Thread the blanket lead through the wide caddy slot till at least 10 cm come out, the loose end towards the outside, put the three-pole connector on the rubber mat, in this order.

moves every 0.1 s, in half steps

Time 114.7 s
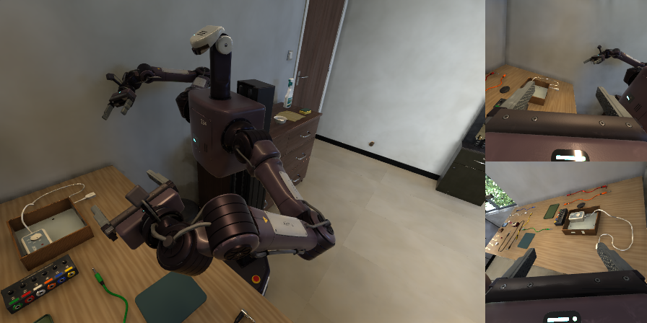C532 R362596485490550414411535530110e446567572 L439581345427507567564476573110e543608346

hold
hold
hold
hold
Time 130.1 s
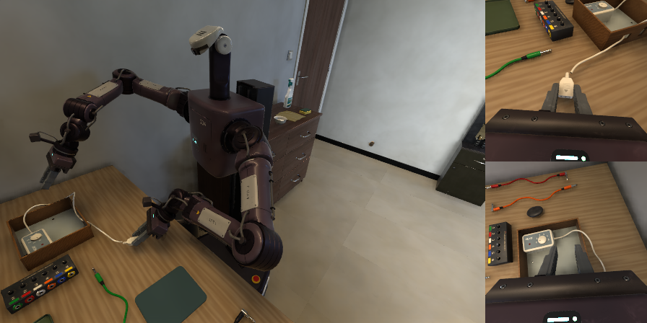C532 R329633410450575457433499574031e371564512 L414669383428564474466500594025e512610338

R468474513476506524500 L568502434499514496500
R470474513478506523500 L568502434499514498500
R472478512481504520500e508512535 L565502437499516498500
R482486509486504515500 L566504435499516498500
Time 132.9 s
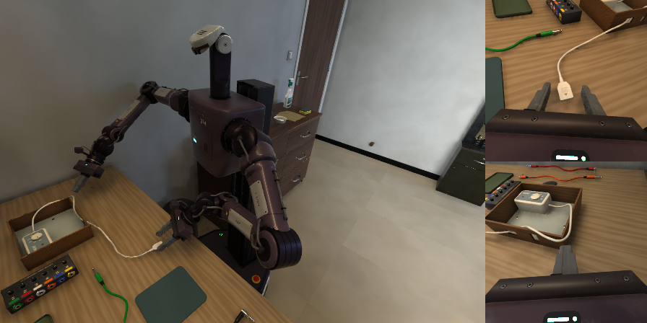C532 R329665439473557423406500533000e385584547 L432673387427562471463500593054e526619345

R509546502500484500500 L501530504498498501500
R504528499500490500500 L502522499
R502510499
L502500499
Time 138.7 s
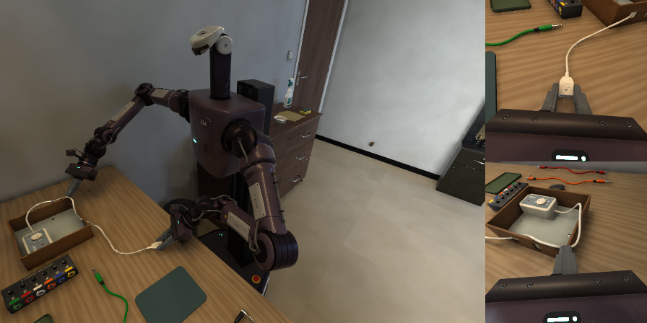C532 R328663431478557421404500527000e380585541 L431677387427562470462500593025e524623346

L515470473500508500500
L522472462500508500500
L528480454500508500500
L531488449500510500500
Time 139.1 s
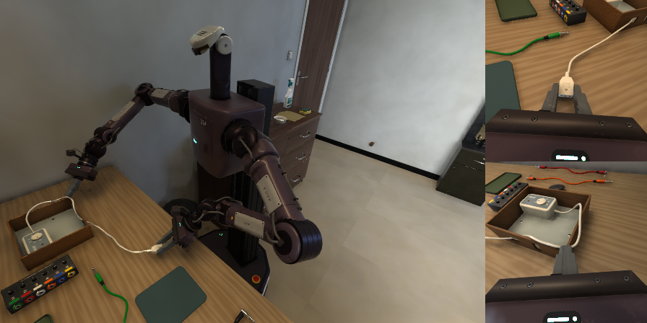C532 R328663431478557421404500527000e380585541 L435672379426562474467500595025e536606342

L532496447500510500500
L532498447500508500500
L532498447500508500500
L534498444500508500500
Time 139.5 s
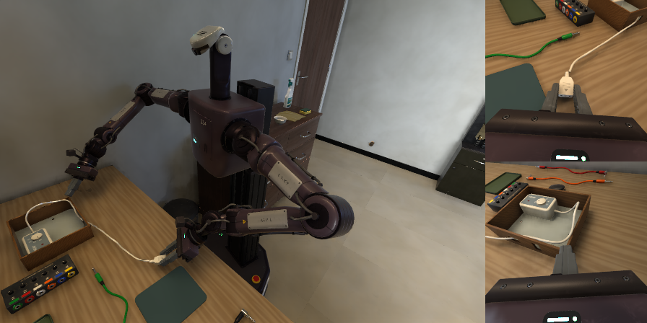C532 R328663431478557421404500527000e380585541 L441671368424561480474500597025e550589345

L534498444500508500500
L532500445500508500500
L532498445500508500500
L532498445500508500500
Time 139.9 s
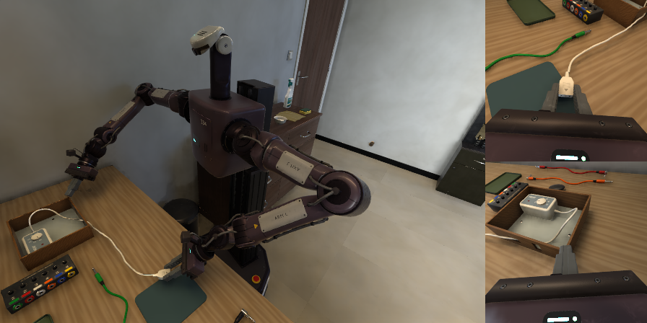C532 R328663431478557421404500527000e380585541 L448671356423561485481500598025e557578351

L529498448500508500500
L523506456500508500500
L515516464500506500500
L501524483498504501500
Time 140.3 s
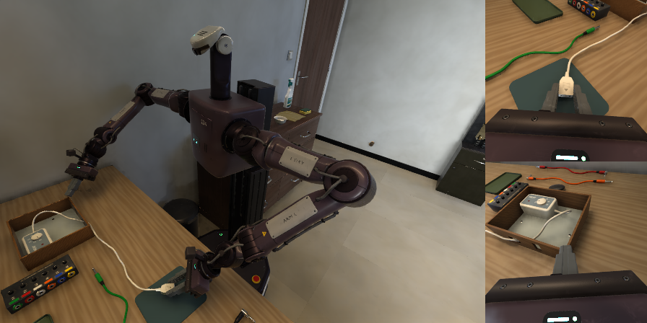C532 R328663431478557421404500527000e380585541 L453672346422562490487500599025e559575353

L492524500
L495516506
hold
hold
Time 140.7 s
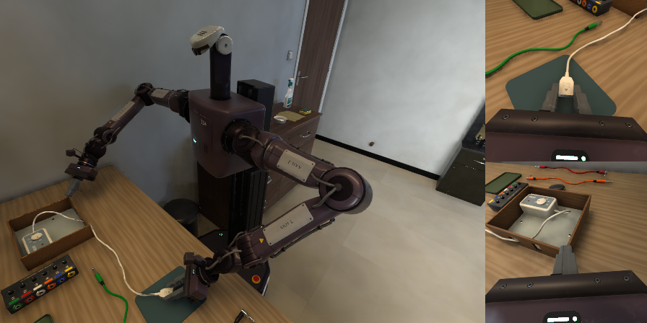C532 R328663431478557421404500527000e380585541 L451676345422561490487501599025e557578351

hold
R505484509500500500540 L500498500500500500535
R508466519500500500540 L500494500
R509452522500500500540 L502476501
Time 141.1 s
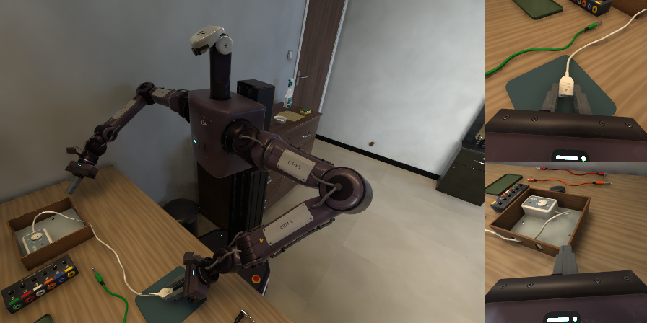C532 R328659432478557421404500527000e382584544 L451676345422561490487500599025e558577351

R507444523500500500540 L502454501e523478522
R506430521500500500540 L501432504500508500500e533470536
R506418521500500500540 L499414504500514500500
R508416519500500500527 L501404504500518500500
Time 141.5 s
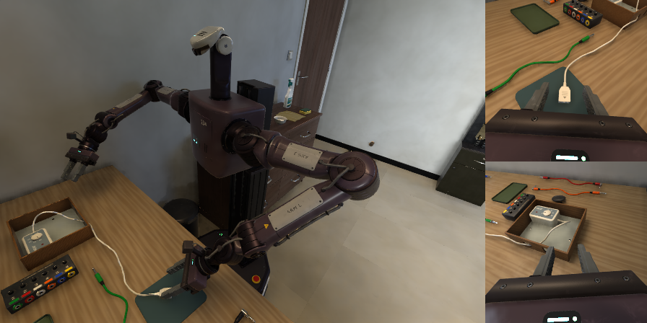C532 R329644437478557421404500527048e388583551 L451662346421561494493501600060e564570358

R507424517 L501404504502518499500
R506440513 L501422504502516499500
R503458510 L501444504500512500500
R502480506 L501470502
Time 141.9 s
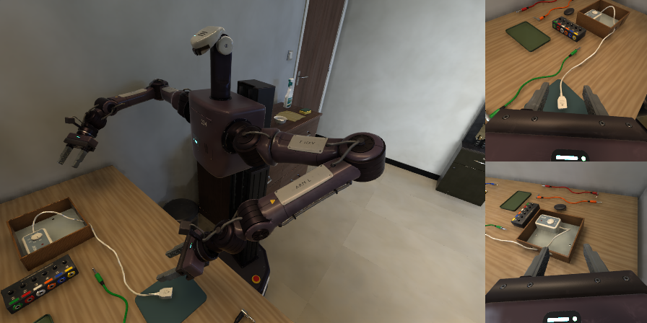C532 R330631440478557421404500528061e392582555 L452645347421562503504500600060e569564367

R502492501
hold
hold
hold
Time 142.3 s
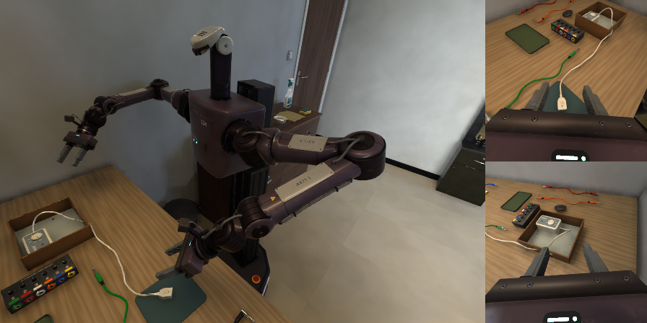C532 R330630440478557421404500527061e393582555 L451644346421562504505500600060e569564367

hold
hold
hold
hold
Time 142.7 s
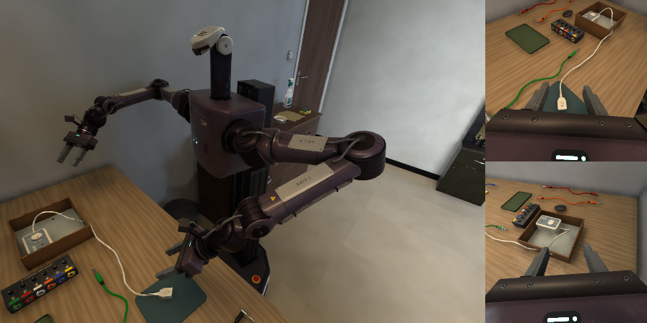C532 R331630440478557421404500527061e393582555 L451644346421562504505500600060e569564367

done
